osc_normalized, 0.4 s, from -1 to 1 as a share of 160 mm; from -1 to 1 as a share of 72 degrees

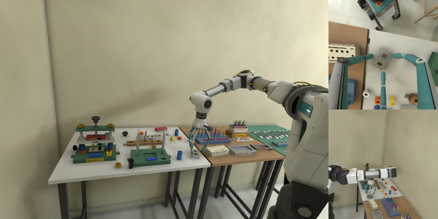R 428 -234 41, 0 0 -100, 90 43 0, 70, tips 0 -41 199, 36 21 200, -36 21 200. Base. Camera 231 610 515, 44 -85 -28, -87 -48 10

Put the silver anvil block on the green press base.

[0.007, 0.001, -0.110, 0.000, 0.000, 0.000, 0.19, 0.000, 0.000, 0.000, 0.000, 0.000, 0.000, 0.000, 0.000, 0.000, 0.000, 0.000, 0.000]
